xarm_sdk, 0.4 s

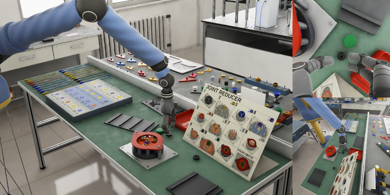R 290 -994 39, -1 -1 -100, 100 6 -1, 35, tips 0 -31 159, 15 27 160, -15 27 160. Base. Camera -1157 -1422 905, 85 32 -41, 32 -94 -6
arm.set_servo_cartesian([290.5, -994.2, 38.9, -179.5, 0.4, 93.7])
arm.set_gripper_position(196)
arm.move_thumb(0.0, -30.9, 158.6)
arm.move_index(15.2, 26.8, 159.9)
arm.move_middle(-15.2, 26.5, 159.9)
base.move(0.0, 0.0, 0.0)

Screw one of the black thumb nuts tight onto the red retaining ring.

arm.set_servo_cartesian([290.4, -993.9, 39.6, -179.6, 0.4, 93.6])
arm.set_gripper_position(172)
arm.move_thumb(0.0, -27.6, 158.7)
arm.move_index(15.2, 25.9, 160.7)
arm.move_middle(-15.2, 25.7, 160.2)
base.move(0.1, 0.0, 0.0)
